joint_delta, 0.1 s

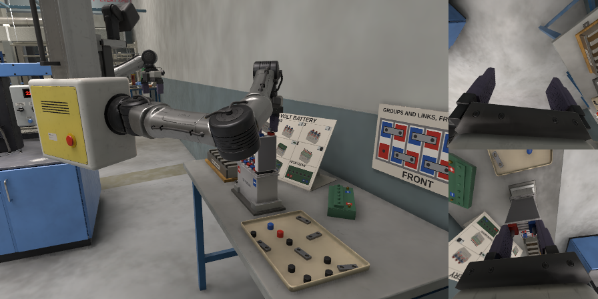R joints 101 103 -78 120 99 -111 146, 279 -544 285, 0 0 -100, -78 63 0, 45. L joints 99 39 -71 89 97 -115 52, 548 233 368, 0 0 -100, 0 -100 0, 94. Torso joints 284. Base. Camera -563 -929 477, 81 52 -27, 54 -84 -3

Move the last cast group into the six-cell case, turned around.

R498503497498501509496491 L500499500500500501500500 B500500500
